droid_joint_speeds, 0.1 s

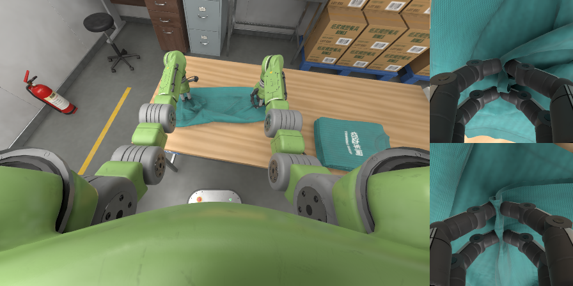R joints 5 33 35 25 143 113 -67, 650 -249 826, 0 0 -100, -91 -42 0, 0, tips 18 -10 144, 18 6 143, -18 8 144, -18 -9 144. L joints -2 41 25 27 33 -105 53, 693 172 832, 10 0 -99, -95 -30 -10, 0, tips 18 9 144, 18 -7 143, -18 -8 144, -18 6 144. Torso joints 685. Base. Head 0 66. Camera 95 0 1508, 40 0 -91, 0 -100 0

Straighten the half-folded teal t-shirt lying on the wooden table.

[0.04, -0.11, 0.22, 0.03, -0.11, 0.22, -0.08, 1.00, 0.000, 0.000, 0.000, 0.000, 0.000, 0.000, 0.000, 0.000, 0.000, 0.000, 0.000, 0.000, 0.00, 0.01, -0.01, 0.00, 0.00, 0.00, 0.00, 1.00, 0.000, 0.000, 0.000, 0.000, 0.000, 0.000, 0.000, 0.000, 0.000, 0.000, 0.000, 0.000, 0.000, 0.000, 0.000, 0.00, 0.00, 0.00]
